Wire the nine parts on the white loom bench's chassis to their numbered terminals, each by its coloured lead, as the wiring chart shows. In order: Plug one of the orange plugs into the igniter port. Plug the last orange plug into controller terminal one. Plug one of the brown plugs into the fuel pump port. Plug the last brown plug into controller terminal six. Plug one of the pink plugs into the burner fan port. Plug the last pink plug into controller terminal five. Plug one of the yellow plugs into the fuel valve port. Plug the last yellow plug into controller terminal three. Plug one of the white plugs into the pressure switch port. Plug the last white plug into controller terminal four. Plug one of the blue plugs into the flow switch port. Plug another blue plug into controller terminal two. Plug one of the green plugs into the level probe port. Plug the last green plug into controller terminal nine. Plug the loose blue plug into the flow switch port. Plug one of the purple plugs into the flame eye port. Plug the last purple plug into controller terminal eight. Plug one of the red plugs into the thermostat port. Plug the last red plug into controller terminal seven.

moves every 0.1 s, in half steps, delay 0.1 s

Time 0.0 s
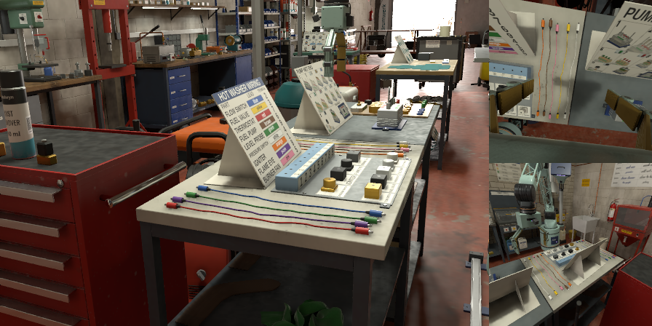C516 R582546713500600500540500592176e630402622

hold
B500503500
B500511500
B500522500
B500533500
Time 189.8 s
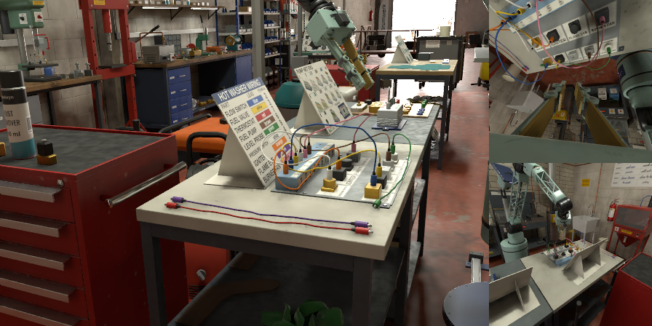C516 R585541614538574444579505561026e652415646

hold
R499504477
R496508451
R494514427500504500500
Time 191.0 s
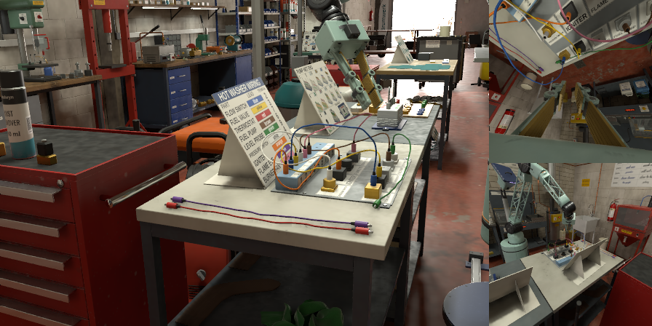C516 R582550574525574437593501538026e654413630

R494532418499528501500
R495536422499526501500
R497540427500526503500
R496544431500526503500
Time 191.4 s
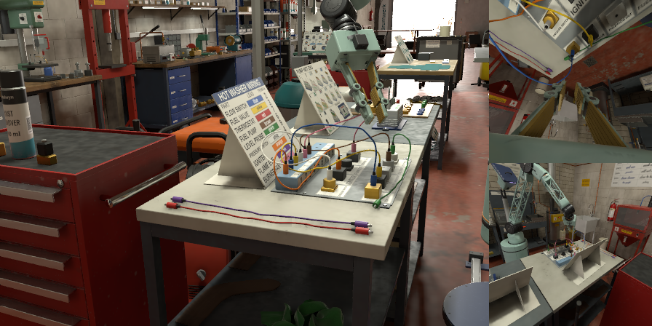C516 R581556559515574434597500523026e655413625

R497548438499526501500
R498556449500524500500
R500560459500522500500
R500562470500516503500
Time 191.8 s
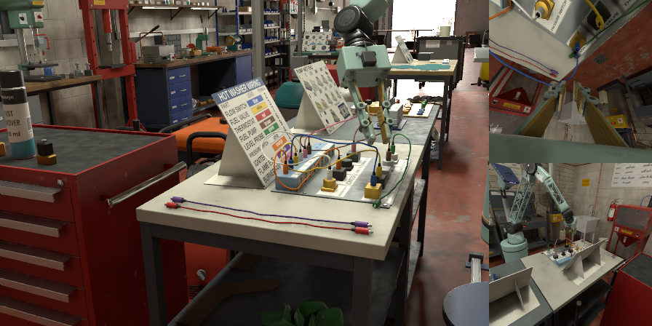C516 R580566546505574433600499507026e653415618

R501564484500512503500
R503562494
R503560503
R502556507
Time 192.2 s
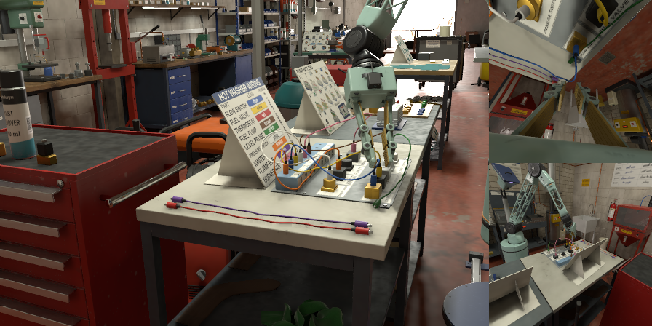C516 R581579542499574433600500498026e646419614

R505548507
R502536504
R500526503
R500516503
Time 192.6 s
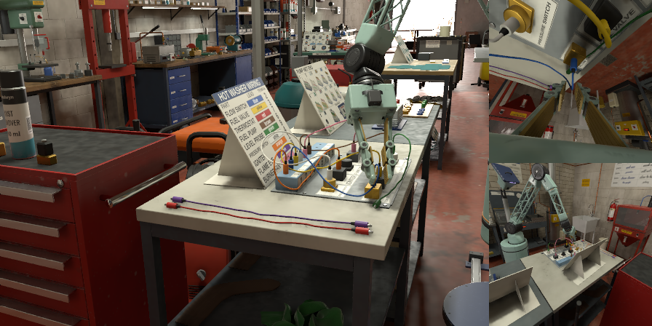C516 R581590543499574433600500498026e638425613

R501508501
hold
hold
hold
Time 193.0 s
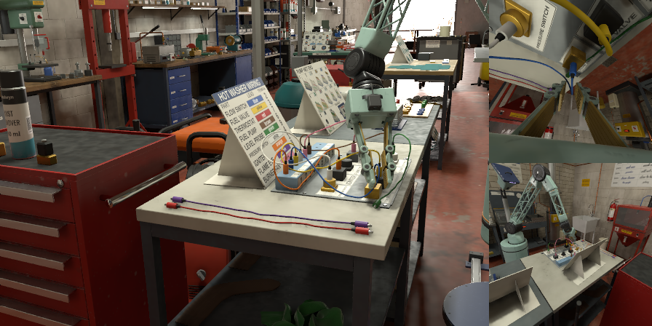C516 R581592543498574433600500498026e638425612

R497500492501508499500
R492502482504518498500
R489504474506528500500
R486506474506534500500
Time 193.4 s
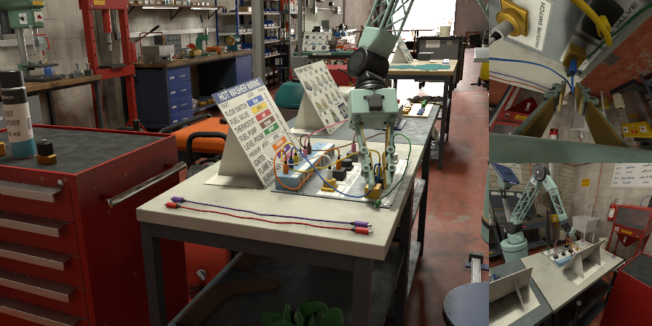C516 R580592540492576435599499487026e640424609

R489510476507538498500
R491516481508538500500
R495524487508536500500
R500534497507532501500
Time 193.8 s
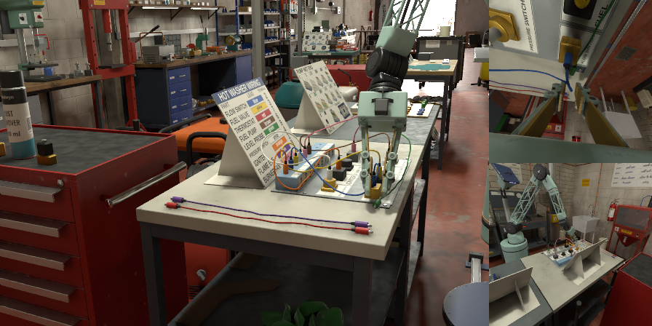C516 R578595536479578442594499465026e644423604

R503536506504520501500
R505534513
R502524510
R504512504
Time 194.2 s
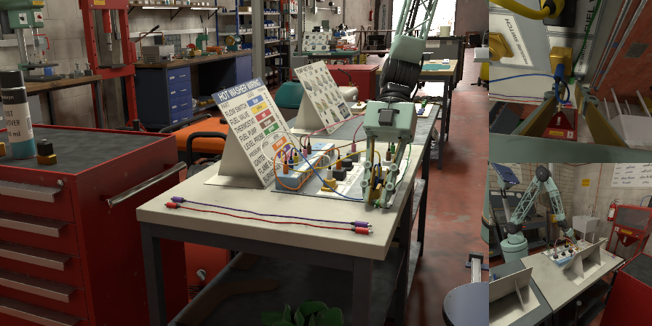C516 R579603537472580446589500454026e642425598

hold
R500504500500500500490
R500504500501500499490
R500504500501500499490
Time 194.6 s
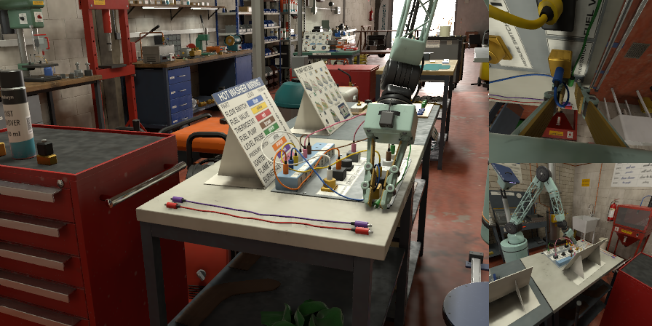C516 R579603537472580446589500454020e642425598

R500504500500500500490
R500502500500500500492
R501502499500500500492
R501502499500500500493
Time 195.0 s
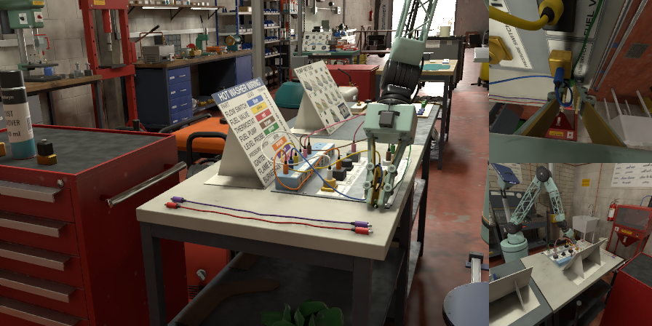C516 R579603537472580446589500454014e642425598

hold
hold
hold
hold
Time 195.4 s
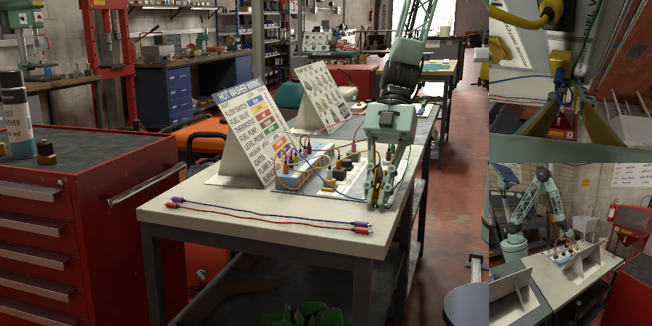C516 R579603537472579446589500454014e642425598

hold
R498500496
R497496492
R494496483
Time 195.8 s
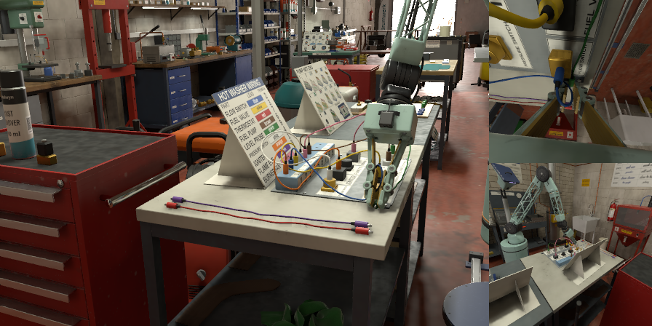C516 R579603537472580446589500454014e642425598

R491496478
R489500476
R489500479
R492500488
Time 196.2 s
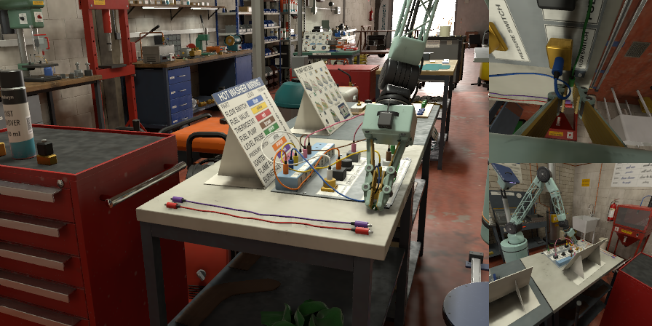C516 R577602533472580447589500454014e642426596

R495502493500500500512
R498500496
hold
hold
